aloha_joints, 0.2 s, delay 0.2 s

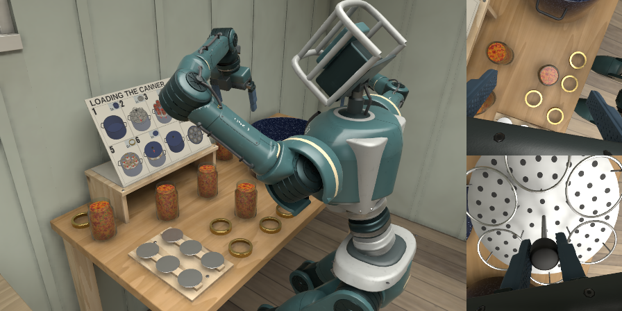R joints 94 87 -83 56 -97 100 -141, 329 -709 187, -1 0 -100, -94 -34 1, 29. L joints -43 146 80 101 136 -79 -14, 377 47 403, 6 -35 -93, -99 -16 0, 110. Torso joints 308. Base. Camera -295 880 765, 56 -69 -45, -77 -64 1
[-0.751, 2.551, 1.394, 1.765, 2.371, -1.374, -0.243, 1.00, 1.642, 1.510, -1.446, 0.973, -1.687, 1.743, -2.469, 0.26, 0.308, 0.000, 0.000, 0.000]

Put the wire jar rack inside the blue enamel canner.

[-0.755, 2.547, 1.391, 1.774, 2.366, -1.365, -0.242, 1.00, 1.817, 1.458, -1.376, 0.972, -1.811, 1.948, -2.438, 0.16, 0.311, 0.000, 0.000, 0.000]
